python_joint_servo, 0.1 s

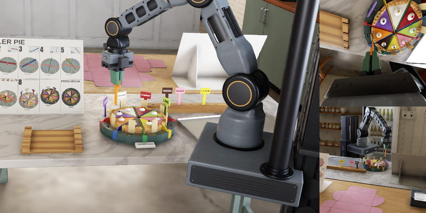R joints 16 26 98 0 56 22, 509 -129 208, -1 -1 -100, -61 -80 1, 3. Torso joints 524. Base. Camera 0 1353 721, 21 -91 -36, -96 -26 8
arm.servo_j([0.278, 0.451, 1.714, -0.008, 0.980, 0.378])
arm.gripper.move(0.003)
torso.move(0.524)
base.move(0.000, 0.000, 0.000)

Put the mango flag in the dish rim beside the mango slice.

arm.servo_j([0.239, 0.537, 1.703, 0.001, 0.902, 0.455])
arm.gripper.move(0.000)
